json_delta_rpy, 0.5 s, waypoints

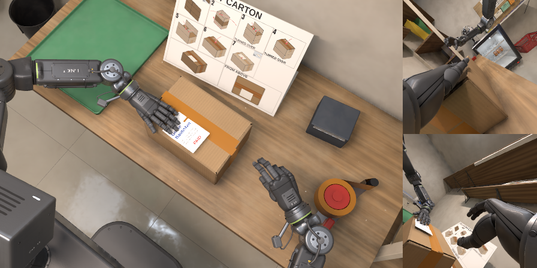R 495 -232 231, 31 82 -48, 17 45 88, 50, tips 12 8 105, 19 71 105, 5 71 105, -9 34 55, -18 33 50. L 481 105 83, -2 -43 -90, 0 90 -43, 22, tips 48 -87 62, 22 -118 85, 3 -125 89, -15 -118 86, -34 -102 73. Base. Camera 192 -275 1182, 29 22 -93, 59 -81 0

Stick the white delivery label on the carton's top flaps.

{"right": {"position": {"x": 0.0, "y": 0.4, "z": 0.3}, "thumb": {"thumb_x": -0.1, "thumb_y": -0.2, "thumb_z": -0.1}, "index": {"index_x": 0.0, "index_y": 0.2, "index_z": 0.0}, "middle": {"middle_x": 0.0, "middle_y": 0.1, "middle_z": 0.0}, "ring": {"ring_x": -0.1, "ring_y": 0.0, "ring_z": -0.8}, "little": {"little_x": -0.4, "little_y": 0.0, "little_z": -0.6}}, "left": {"position": {"x": -3.8, "y": -81.2, "z": 9.7}, "rotation": {"roll": 1.5, "pitch": 0.4, "yaw": 0.5}, "thumb": {"thumb_x": -2.9, "thumb_y": -1.1, "thumb_z": 0.0}, "index": {"index_x": 0.9, "index_y": -2.2, "index_z": -3.2}, "middle": {"middle_x": -0.2, "middle_y": -0.7, "middle_z": -0.7}, "ring": {"ring_x": 0.3, "ring_y": -2.9, "ring_z": -2.9}, "little": {"little_x": 0.0, "little_y": -1.0, "little_z": -1.0}}, "base": {"forward": 0.0, "left": 0.1, "turn_left": 0.0}}
